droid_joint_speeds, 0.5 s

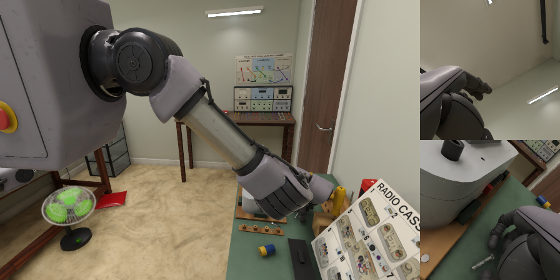R joints -2 43 65 67 -37 -33, 404 -599 -3, 0 0 -100, 100 5 0, 17, tips 16 24 108, 23 68 109, 5 44 74, -11 40 66, -27 38 59. L joints -52 10 140 10 30 0, 311 269 381, 98 -14 -16, -17 -4 -98, 96, tips 15 12 123, 26 -105 124, 5 -106 125, -16 -106 122, -40 -102 103. Torso joints 587. Base. Camera -321 -391 590, 92 17 -35, 17 -98 -4

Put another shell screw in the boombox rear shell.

[0.00, 0.00, 0.00, 0.00, 0.00, 0.00, 0.92, 0.000, 0.006, -0.001, -0.001, -0.012, -0.001, 0.000, 0.000, 0.000, 0.000, 0.000, 0.000, 0.000, 0.000, 0.000, 0.00, 0.00, 0.00, 0.00, 0.00, 0.00, 0.00, 0.000, 0.000, 0.000, 0.000, 0.000, 0.000, 0.000, 0.000, 0.000, 0.000, 0.000, 0.000, 0.000, 0.000, 0.000, 0.000, 0.000, 0.000, 0.000]
